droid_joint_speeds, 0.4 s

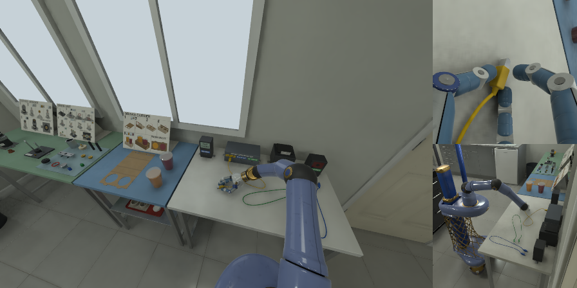R joints 10 68 22 78 -137 -53 110, 568 245 20, -13 80 -58, 81 42 40, 23, tips 0 -20 147, 17 10 147, -17 10 147. Torso joints 542. Base. Camera 25 169 779, 77 16 -62, 20 -98 0

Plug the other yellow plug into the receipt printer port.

[-0.01, 0.02, 0.00, -0.01, 0.00, 0.01, -0.01, 1.00, 0.000, 0.029, -0.014, -0.036, -0.021, -0.021, 0.038, -0.022, -0.020, 0.000, 0.000, 0.000, 0.000]
